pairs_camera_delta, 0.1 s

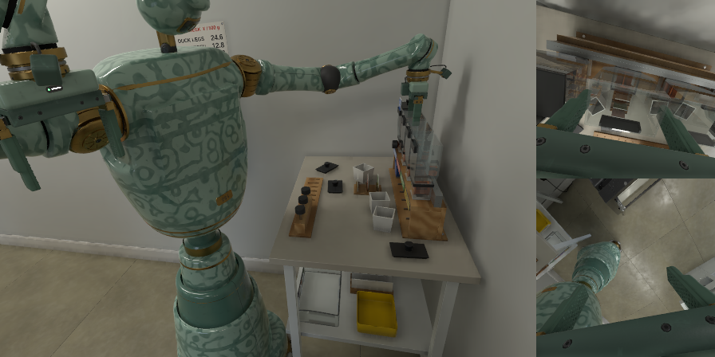R -272 -22 448, 10 89 45, -61 41 -68, 110. L 481 -202 1035, 11 89 45, -24 46 -85, 92. Base. Camera 610, -10 -89 -45

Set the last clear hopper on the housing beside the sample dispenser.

R: position x=-1 y=+0 z=+0 | L: position x=+1 y=+2 z=+0 grip=-5 | base forward=+0 left=+0 turn_left=+0.0
